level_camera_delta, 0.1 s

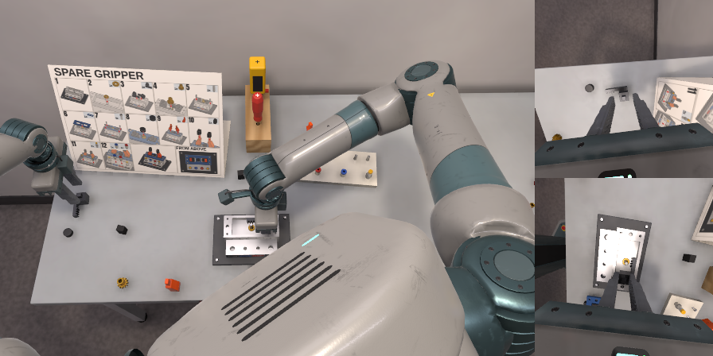R 5 983 361, 0 100 0, -2 0 100, 23. L -488 990 451, 0 100 0, -10 0 100, 42. Base. Camera 1053, 1 90 44, 100 -1 0

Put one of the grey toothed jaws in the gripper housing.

R500500500500500500492 L502525500500500500500 B500500500
